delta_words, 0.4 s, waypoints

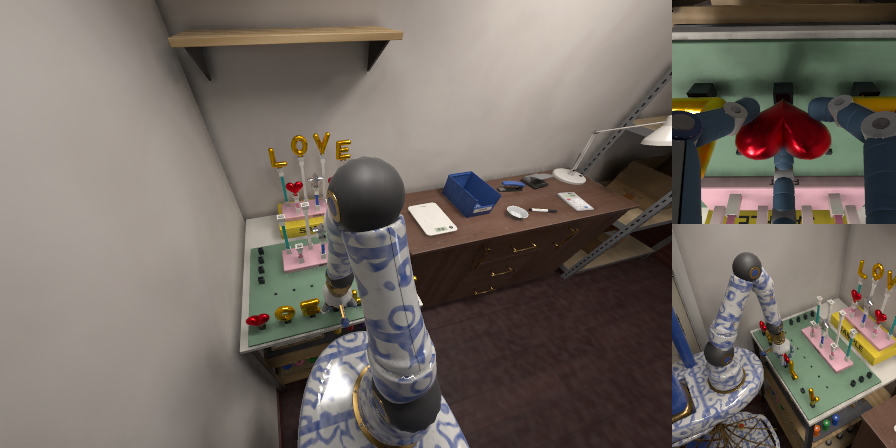R 1 736 353, -4 98 17, -96 -9 28, 43, tips 0 -31 146, 27 15 146, -23 13 147. Base. Head -14 45. Camera 814, 0 71 71, 100 0 0

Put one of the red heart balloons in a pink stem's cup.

R right 0 close 20t500505500i493495498m509495497 B500500500
